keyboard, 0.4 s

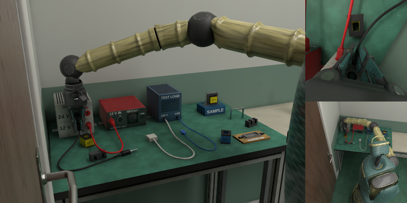R -295 449 1057, 0 100 1, -94 0 -34, 14. Base. Camera 505, 0 32 95, 100 1 0

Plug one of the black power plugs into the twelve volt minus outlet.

> z17
